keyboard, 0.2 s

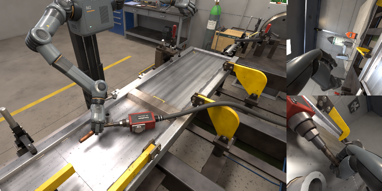R -221 670 546, -20 95 -22, 23 -18 -96, 0, tips 12 47 119, 24 47 121, 6 56 124, -14 43 56. L 342 290 1314, 70 68 22, -61 41 68, 38, tips 17 -20 124, 26 -74 125, 6 -74 124, -15 -75 121. Camera 787, 0 63 78, 100 -1 0

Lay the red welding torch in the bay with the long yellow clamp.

R> a2 f7 s1 thumb -7 -19 11 index 1 7 3 middle 0 14 8 L> s1
